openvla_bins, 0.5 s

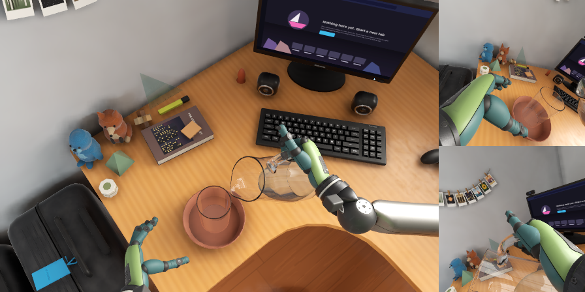R 114 14 804, -86 -10 51, 15 -99 7, 0, tips 66 95 80, 21 42 63, 5 44 57, -12 44 56, -29 43 57. L -118 218 823, 64 -26 72, 66 66 -35, 96, tips 15 12 123, 21 -106 124, 4 -106 126, -13 -107 122, -29 -105 102. Camera 981, -1 -46 -89

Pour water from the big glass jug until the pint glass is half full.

117 132 125 137 161 121 0 128 128 128 128 128 128 128 128 128 128 128 128 128 128 128 128 128 128 128 128 128 255 128 128 128 128 128 128 128 128 128 128 128 128 128 128 128
